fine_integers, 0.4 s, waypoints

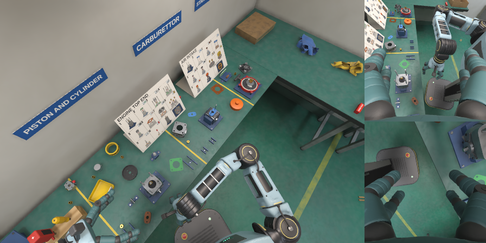R 311 61 213, 4 18 -98, 99 -13 1, 71, tips 19 -44 131, 19 43 131, -19 43 131, -19 -43 131. L 375 201 567, 10 -86 -50, -97 -19 13, 112, tips 19 66 131, 19 -66 131, -19 -66 131, -19 66 131. Base. Camera 296 52 1144, 38 -22 -90, -51 -86 0
31107,6070,21313,-22701,-19913,-2253,7093,1850,-4391,13108,1857,4323,13114,-1857,4340,13126,-1857,-4326,13121,37485,20107,56679,17779,-13446,8978,11170,1857,6611,13103,1857,-6615,13100,-1857,-6615,13100,-1857,6615,13100,0,0,0

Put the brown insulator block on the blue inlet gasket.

34332,18403,14106,-23039,-14577,-7476,7191,1851,-4424,13105,1857,4393,13109,-1857,4411,13121,-1857,-4416,13111,37480,20095,56681,17779,-13454,8981,11170,1857,6612,13103,1857,-6616,13100,-1857,-6616,13100,-1857,6616,13100,4,-12,0
